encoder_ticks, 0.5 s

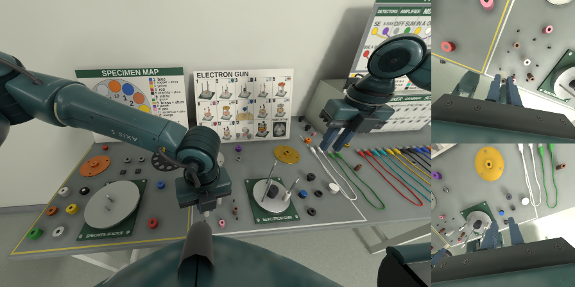R joints 114 74 -100 117 102 -99 52, 375 -334 190, 0 0 -100, -15 -99 0, 23. L joints 105 14 -105 122 -84 72 -63, 289 3 82, 0 -1 -100, 19 -98 1, 14. Torso joints 380. Base. Camera 112 -7 464, 73 -6 -68, -9 -100 0
3349,2893,915,3377,3213,918,2639,23,3238,2207,849,3441,1091,2871,1329,14,380,0,0,2048

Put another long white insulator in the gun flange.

3350,2893,916,3377,3213,918,2639,23,3318,2146,965,3267,1250,2981,1222,0,380,0,0,2048
